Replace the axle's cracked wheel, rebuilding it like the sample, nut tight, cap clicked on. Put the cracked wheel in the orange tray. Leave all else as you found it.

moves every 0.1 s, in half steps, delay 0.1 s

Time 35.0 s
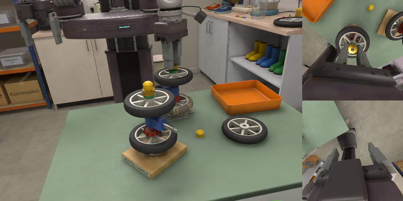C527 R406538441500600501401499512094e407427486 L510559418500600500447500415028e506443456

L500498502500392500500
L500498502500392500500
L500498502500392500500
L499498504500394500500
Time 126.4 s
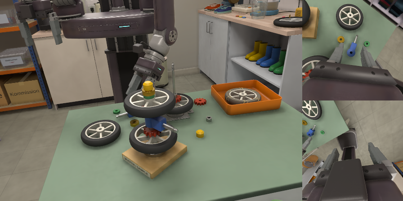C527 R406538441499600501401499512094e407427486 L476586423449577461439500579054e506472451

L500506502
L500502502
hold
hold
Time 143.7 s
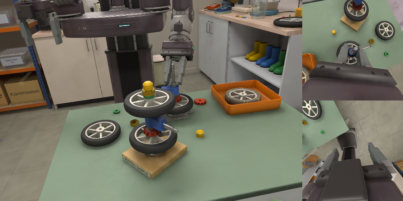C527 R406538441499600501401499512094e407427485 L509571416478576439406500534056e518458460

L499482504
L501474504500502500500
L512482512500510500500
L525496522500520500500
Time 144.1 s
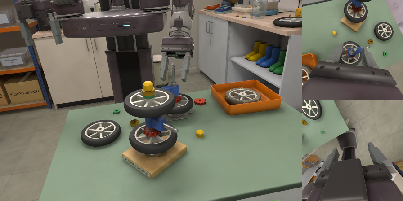C527 R406538441500600501401499512094e407427485 L509568416477576440407500536056e519455462

L534512527500528500500
L540524530500534500500
L538530532500536500500
L536532532500536498500
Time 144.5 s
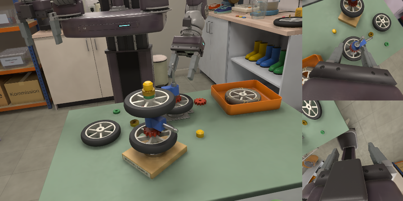C527 R406538441500600501401499512094e407427485 L517571422464576446417500556056e534459462

L534532531500536498500
L532534531500536498500
L532536531500536498500
L530536529502534500500
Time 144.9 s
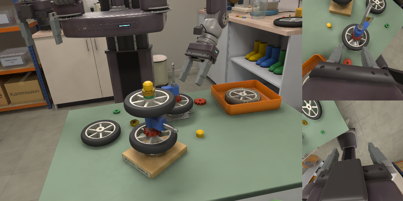C527 R406538441500600501401500512094e407427485 L524579429451576458435501576056e546467462

L527536524502532500500
L521536521500526498500
L512532514500518498500
L505526509500514498500
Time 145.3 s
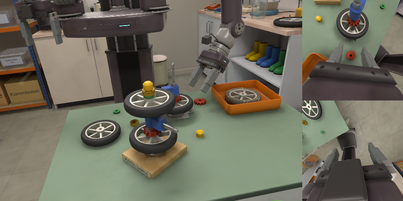C527 R406538441499600501401499512094e407427485 L530587433443576470453500588056e553476461

L499518504
L498512502500502500500
hold
hold
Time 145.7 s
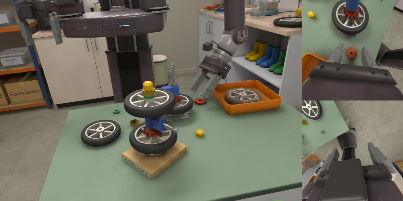C527 R406538441499600501401499512094e407427485 L531591434441576473458500591056e553479460

hold
hold
hold
L500510502
L500520502
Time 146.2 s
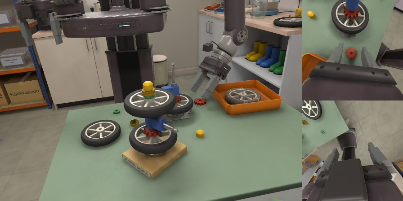C527 R406538441499600501401499512094e407427485 L531592434441576473458500591056e554480459

L498522502
L498520502
L500514502
L500508502
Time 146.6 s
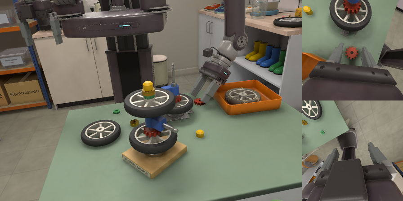C527 R406538441499600501401499512094e407427485 L531597434441576473458500591056e554485459

hold
hold
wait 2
L498498502500500498460
L498498502500500498460
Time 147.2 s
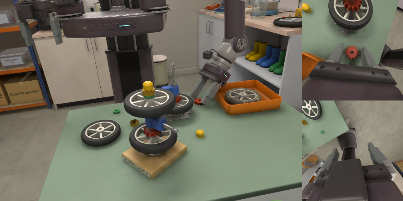C527 R406538441499600501401499512094e407427485 L531598434442576473458500591056e554485459

L498498502500500500463
hold
L500496502
L500488502
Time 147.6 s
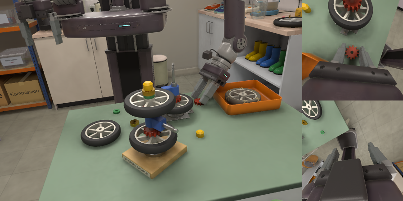C527 R406538441499600501401499512094e407427485 L531597434442577473458500591043e554485459

L498472502500498500500
L496442499500488500500
L494416497500476500500
L489406492500468500500
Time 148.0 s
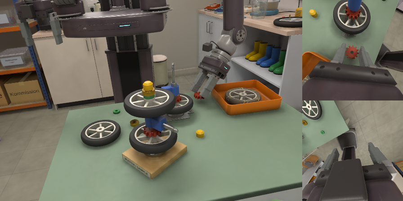C527 R406538441499600501401499512094e407427485 L531586433445577468449500586043e551473462

L481408489500466502500
L474414482500466502500
L469420475500464502500
L464424470498464502500
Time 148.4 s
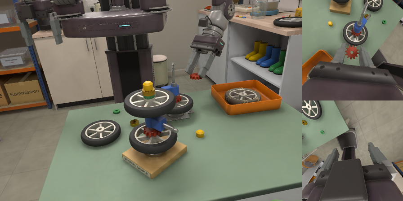C527 R406538442499600501401499512094e407427485 L526568429456577455428500570043e540455467

L458430470498464502500
L452432467498464502500
L449436464498466502500
L449448462498470502500
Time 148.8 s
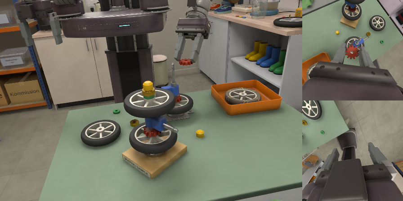C527 R406538442499600501401499512094e407427485 L516553422470577444412500548043e522443472

L451462464500476502500
L467488477500484502500
L483508489500490500500
L494514497498496500500
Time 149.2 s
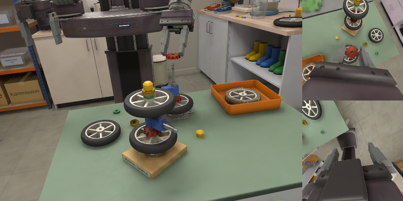C527 R406538442499600501401499512094e407427485 L509550416478577440406500535043e513440473

L500510500
hold
L500500502500500500500
hold
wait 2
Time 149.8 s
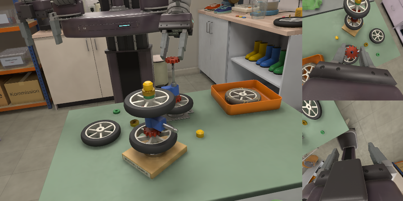C527 R406538442500600501401499512094e407427485 L509552416478577440406500534043e513442473

L500500500
L500502500
L500504502
L500508502
L500510502
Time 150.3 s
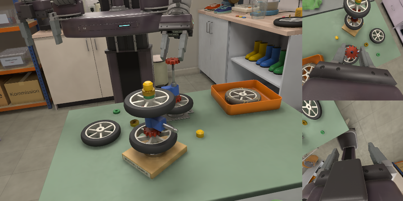C527 R406538442500600501401499512094e407427485 L509553416478577440406500535043e513443472

L500510502
L500506502
hold
hold
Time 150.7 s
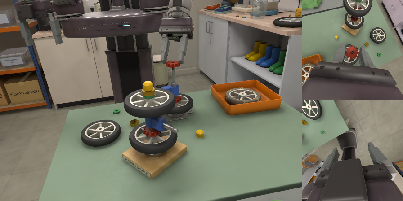C527 R406538441500600501401499512094e407427485 L509555416478577440406500534043e514444471

L500518502
L500536502
L500528502
hold
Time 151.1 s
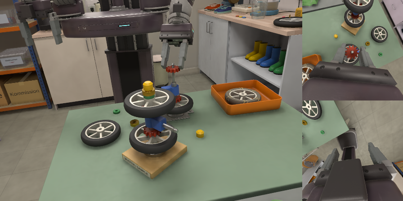C527 R406538441500600501401499512094e407427485 L509560416478577440406500535043e515449468

hold
hold
L500514502
L500530502
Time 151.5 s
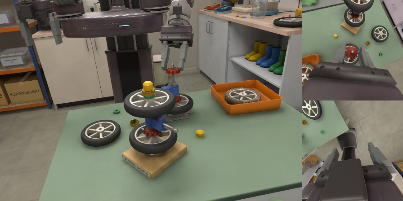C527 R406538442500600501401499512094e407427485 L509562416478577440406500535043e515450467

L500534502e509532477
L500530500e509528479
L500522502e506520485
L500512502
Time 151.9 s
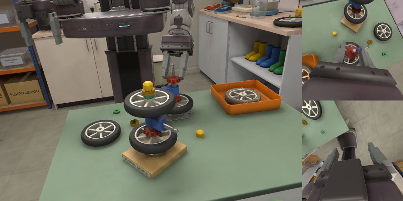C527 R406538441499600501401499512094e407427486 L509569416478577440406500535043e517456463

L500504502
hold
hold
L498500502502500500510
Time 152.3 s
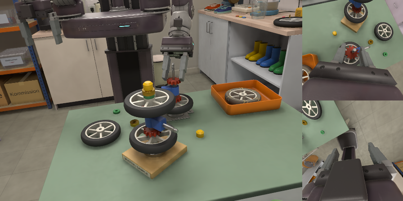C527 R406538442500600501401499512094e407427486 L509569416478576439406500535043e517456463

L498498502
L500496502
L500492502
L499484504
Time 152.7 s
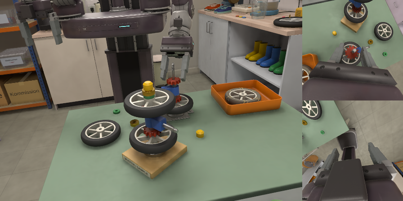C527 R406538441499600501401499512094e407427486 L509568416478577440406500535053e517455463

L497472504
L490448499498504500500
L477432493500508500500
L450446483500510500500
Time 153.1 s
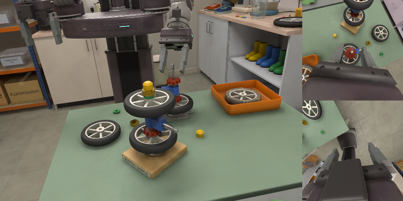C527 R406538441499600501401499512094e407427486 L506558415477577440407500537053e514447468

L423472473500510500500
L408498464500512502500
L401516461500516502500
L403530461500516502500
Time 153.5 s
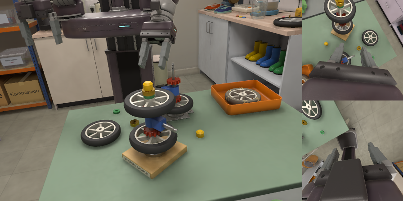C527 R406538442499600501401499512094e407427486 L488557408471577443411500545053e503447465

L404538466500516500500
L406542466498516500500
L408548466498516502500
L414554469500514502500
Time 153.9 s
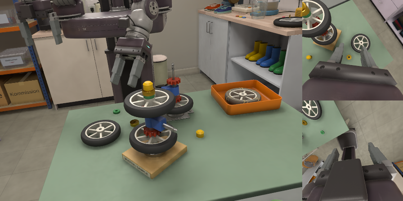C527 R406538441499600501401499512094e407427486 L468567399465577447417500555053e493457456

L419558472500514502500
L427566475498514502500
L442566479498510500500
L465558489500508500500
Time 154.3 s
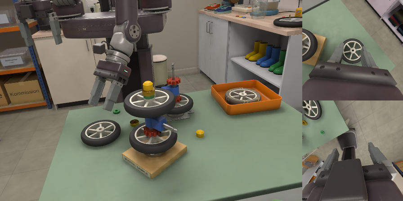C527 R406538441499600501401499512094e407427486 L452581393460577450422500563053e483472447

L486542498
L498526502498502502500
L502516502
L502508502
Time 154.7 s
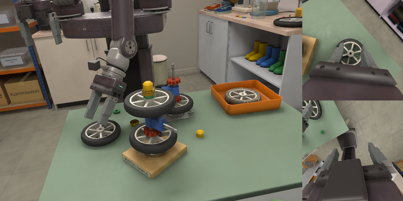C527 R406538442500600501401499512094e407427486 L450588393459577451424500564053e482478445

L502502502500500500500
hold
L500498500
L500500500500500500493
L502508502
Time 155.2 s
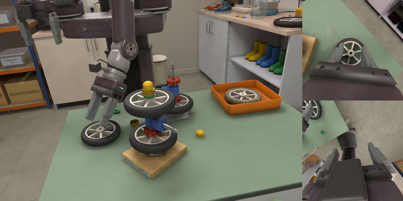C527 R406538441500600501401499512094e407427486 L450588393459577451424500564053e482479445

L504518503
L502522502
L502520502
L502514502
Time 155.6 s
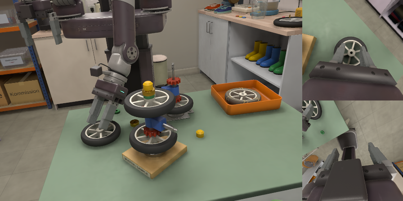C527 R406538441500600501401499512094e407427486 L450593393459577451424500564046e482483444

L502508502
L500504502
hold
hold
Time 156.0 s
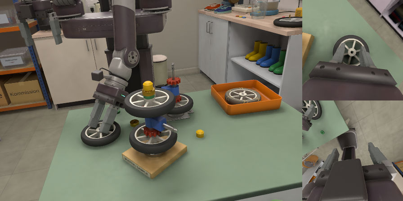C527 R406538441500600501401499512094e407427486 L450594393459577451424500564046e482484443

hold
L500498502500500500464
hold
hold
L502498500
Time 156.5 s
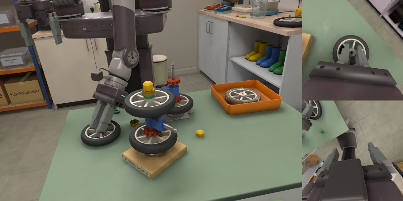C527 R406538441500600501401499512094e407427486 L450594393459577451424500564023e482484443

L502490500
L502480502
L502456502500498500500
L507428505500494500500
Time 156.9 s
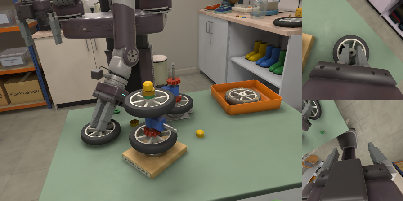C527 R406538441500600501401499512094e407427486 L451590393459577451423500564023e482480445

L517408509500492500500
L532404515500490500500
L547410521500490500500
L561416525500488500500
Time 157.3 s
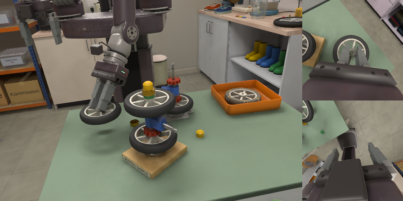C527 R406538442500600501401500512094e407427486 L456572395462577448419500559023e487462453

L571424529500486500500
L576430531500486500500
L580438532500486500500
L584442533500486500500
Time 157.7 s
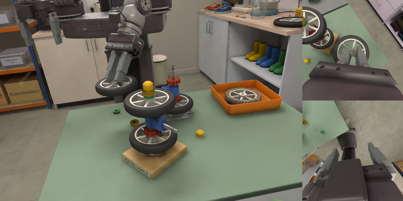C527 R406538441500600501401500512094e407427486 L471556401467576444414500551023e496448464

L588446535502488500500
Re500502500 L590452537502488498500e537450538
Re500502502 L592458538500486498500e536454530
L593466538500486500500
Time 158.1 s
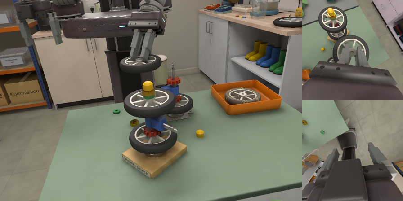C527 R406538441500600501401500512094e407428486 L490545408472577442410500543023e505437473

L586482535500490500500
L572504531500492498500
L550518519500492498500
L525526510
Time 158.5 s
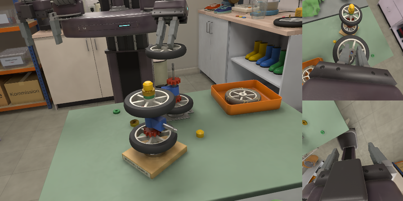C527 R406538442500600501401499512094e407428486 L507543415476576440407500536023e512436475

L508524503
L502516502
L500506502500498500500
hold
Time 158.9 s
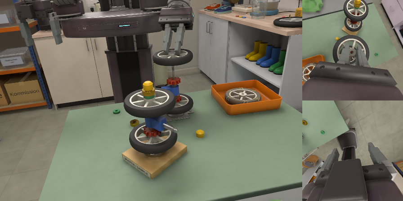C527 R406538441500600501401499512094e407428486 L509548416478577440406500534023e513439473

L499500504
hold
L500498502
hold
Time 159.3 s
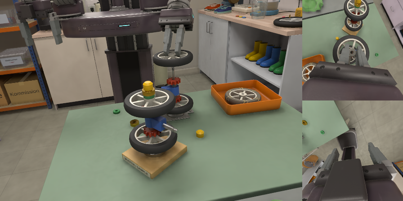C527 R406538441499600501401499512094e407428486 L509548416478577440406500534023e513439473

L498500502
L498504500
L500506500
L500508502
L500508502
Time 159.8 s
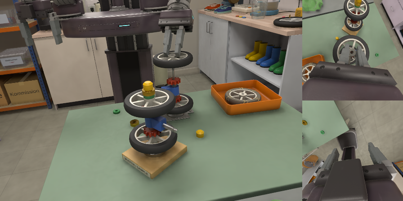C527 R406538441500600501401499512094e407428486 L509550416478577440406500534023e513440472

L500506502
hold
L499500504
hold
